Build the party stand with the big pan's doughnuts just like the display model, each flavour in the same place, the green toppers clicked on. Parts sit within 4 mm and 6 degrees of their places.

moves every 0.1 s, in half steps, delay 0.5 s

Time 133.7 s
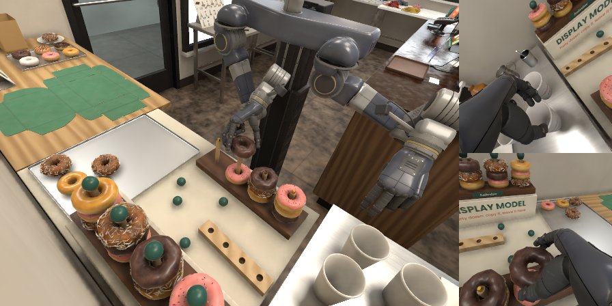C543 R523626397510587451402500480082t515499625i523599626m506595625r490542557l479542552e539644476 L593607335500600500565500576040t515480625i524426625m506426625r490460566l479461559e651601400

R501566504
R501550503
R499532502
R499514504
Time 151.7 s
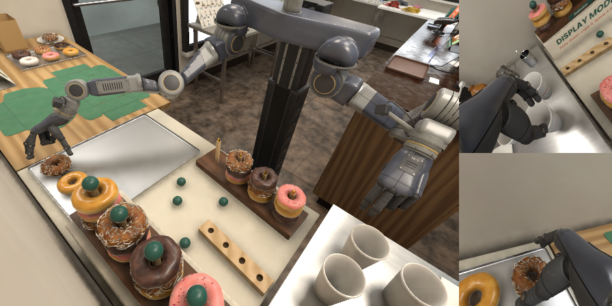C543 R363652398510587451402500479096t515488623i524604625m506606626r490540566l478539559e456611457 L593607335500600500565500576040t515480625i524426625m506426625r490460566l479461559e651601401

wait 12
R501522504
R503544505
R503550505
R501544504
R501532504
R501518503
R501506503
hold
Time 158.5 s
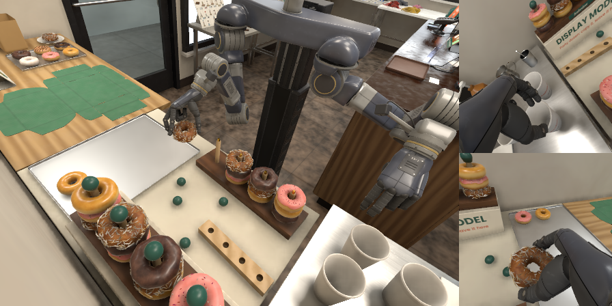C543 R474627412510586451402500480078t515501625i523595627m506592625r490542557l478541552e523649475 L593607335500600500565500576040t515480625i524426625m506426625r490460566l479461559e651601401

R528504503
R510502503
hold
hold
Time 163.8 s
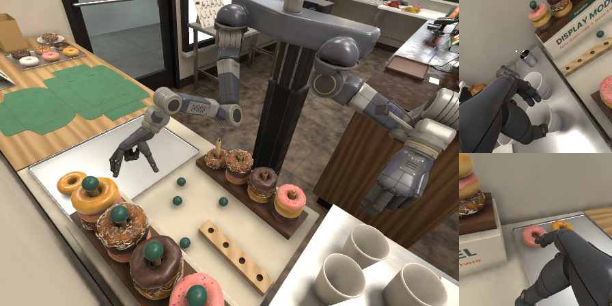C543 R438643376511587452402501479096t515488623i524604625m506606625r490541566l479539559e512638454 L593607335500600500565500576040t515480625i524426625m506426625r490460566l479461559e651601401

R447518477
R464512486
R485508495
R497504501499500502500
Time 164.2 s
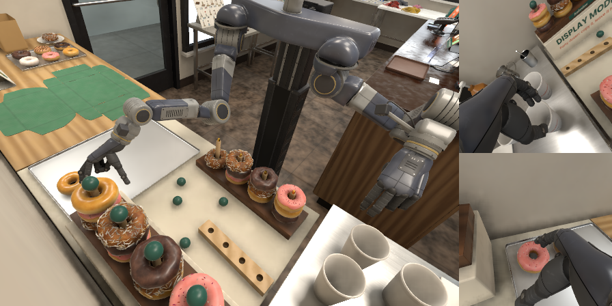C543 R418649367511587452402501479096t515488623i524604625m506606625r490541566l479539559e498630446 L593607334500600500565500576040t515480625i524426625m506426625r490460566l479461559e651601401

hold
R501500503
R501504503
R501522503
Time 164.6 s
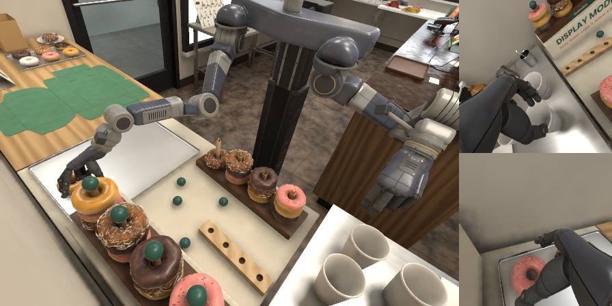C543 R408651362511587451402501479096t515488623i524604625m506606625r490541566l479539559e487622443 L593607335500600500565500576040t515480625i524426625m506426625r490460566l479461559e651601401

R502542501498502499500
R501548503
R501544503
R501532504
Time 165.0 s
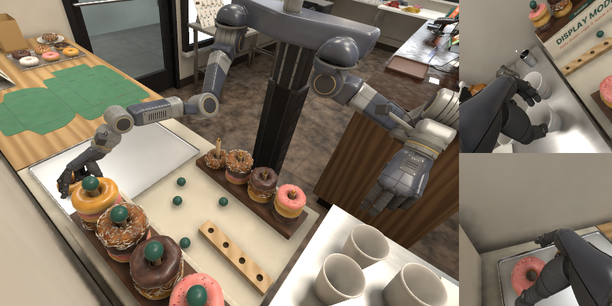C543 R407652362510587451402500479096t515488623i524604625m506606625r490541566l479539559e487622443 L593607335500600500565500576040t515480625i524426625m506426625r490460566l479461559e651601401

R501518504
R499506502
R499502502
hold
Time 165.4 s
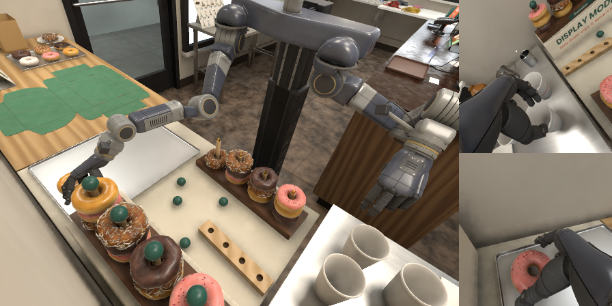C543 R407660362510586451402500480096t515488623i524604625m506606625r490541566l479539559e487624445 L593607335500600500565500576040t515480625i524426625m506426625r490460566l479461559e651601401

hold
Rt500505501i500495500m500494500
R501500504
Rt500505501i500497500m500494500
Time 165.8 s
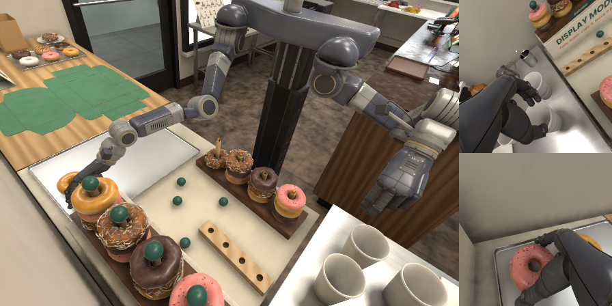C543 R408665362510586451402500480096t515488623i524604625m506606625r490541566l479539559e487626446 L593607335500600500565500576040t515480625i524426625m506426625r490460566l479461559e651601401

Rt500505500i500506498m500494500
Rt500502500m501494500
R499500502m501494500
Rt500505501i500503499m500498500r500500499
Rt500511502i500501500m500497501r500500497l500500498
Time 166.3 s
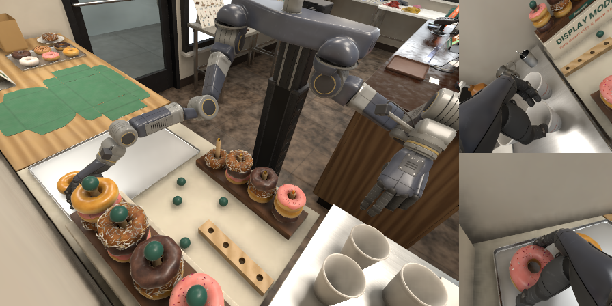C543 R407665362510586451402500480092t515492624i524597627m506601625r490541566l479539559e487626446 L593607335500600500565500576040t515480625i524426625m506426625r490460566l479461559e651601401

hold
Ri501500500m500495500r500500497l501500497
Rt500506501i500499500m499493500r500500497
R501496503l501501498
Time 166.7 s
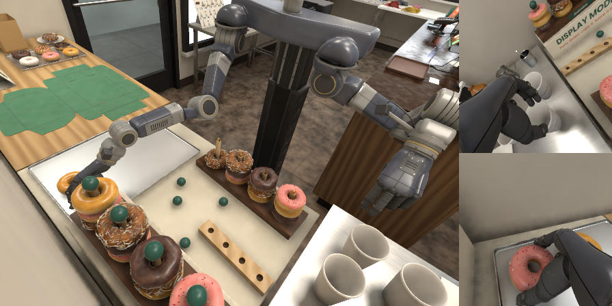C543 R407665362510586451402500480090t515493624i523600626m507596625r490541566l479539559e487626446 L593607335500600500565500576040t515480625i524426625m506426625r490460566l479461559e651601401

R501476504r500500497l500500498
R506452506e512490489
R526434517m501494500r500501497l500501498
R552430529
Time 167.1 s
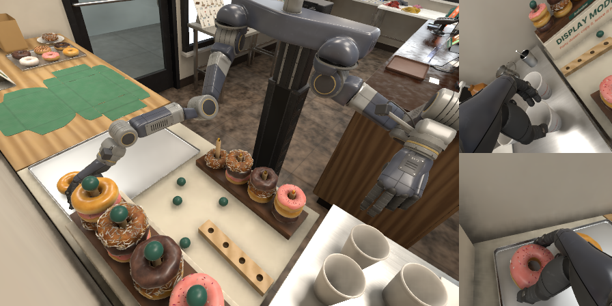C543 R407665362510586451402500480087t516498625i524600626m506598625r490541563l479539556e486626446 L593607335500600500565500576040t515480625i524426625m506426625r490460566l479461559e651601401

R571440542
R581452547r499501499l500501499
R587462551
R588466552
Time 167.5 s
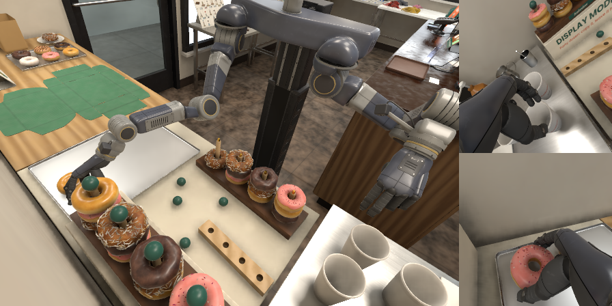C543 R409658362510586450402500480085t516498625i523599626m505597625r491540560l479540554e488625445 L593607334500600500565500576040t515480625i524426625m506426625r490460566l479461559e651601401

R590470552
R590470552e552528534
R588470552
R589470550
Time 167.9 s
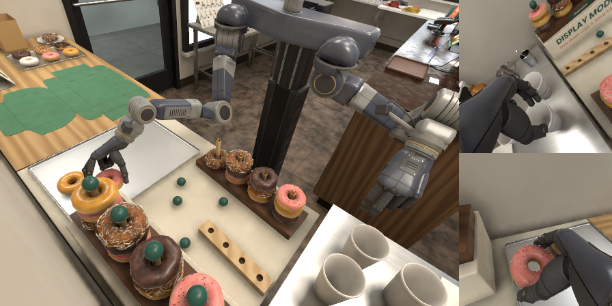C543 R422647370509586450402499481085t516498625i523599626m506596625r490542558l479541553e500631448 L593607335500600500565500576040t515480625i524426625m506426625r490460566l479461559e651601401

R591470550
R590470552
R590470552
R590470552t499505500m500495500
